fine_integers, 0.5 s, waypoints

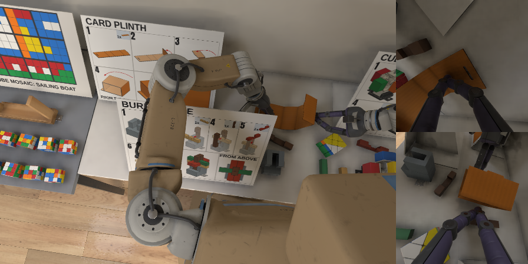R 423 -105 875, 0 66 -75, 96 21 18, 0, tips 0 22 141, 0 34 158. L 459 63 815, 8 -43 -90, 48 81 -34, 0, tips 0 -22 138, 0 -30 157. Base. Camera 52 216 1691, 29 6 -95, 25 -97 1
42298,-10539,87514,-15646,-20758,-7862,0,0,2163,14087,0,3363,15794,45874,6270,81507,6968,28060,-6043,0,0,-2221,13824,0,-3008,15738,0,0,0

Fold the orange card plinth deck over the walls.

42277,-9833,87684,-15633,-20763,-7826,0,0,3309,12872,0,2559,15794,46595,6574,83710,9782,27156,-5446,0,0,-3378,12854,0,-1839,15660,14,-10,-2
